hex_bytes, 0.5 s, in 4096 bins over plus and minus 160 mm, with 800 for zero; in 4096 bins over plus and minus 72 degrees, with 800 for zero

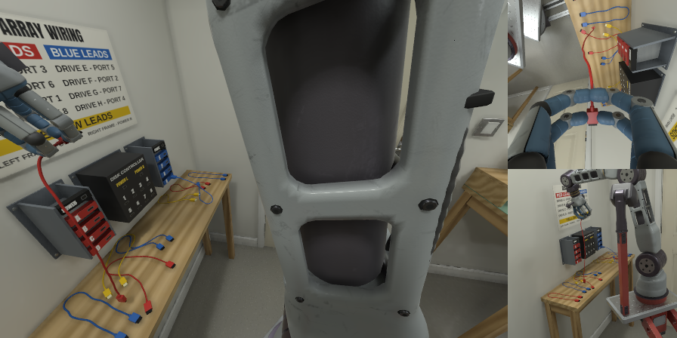R -325 122 277, 14 94 32, -92 0 40, 0, tips 17 -7 132, 18 4 130, -18 14 130, -18 -14 130. Base. Camera 1414, 0 51 86, 100 0 0

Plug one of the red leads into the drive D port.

DA681C65B7A57FF714FF4800800800800800800800800800800800800800800800
